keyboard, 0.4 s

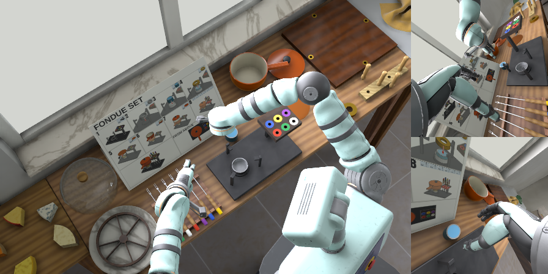R 28 1410 747, 0 100 -1, 46 0 89, 62, tips 13 2 105, 18 77 105, 4 77 105. L -107 1315 496, 3 98 20, -14 20 -97, 81, tips 13 10 103, 18 -89 104, 3 -90 105. Base. Camera 1558, -4 90 44, 100 5 0

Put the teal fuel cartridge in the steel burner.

R> a3 f63 w15 e4
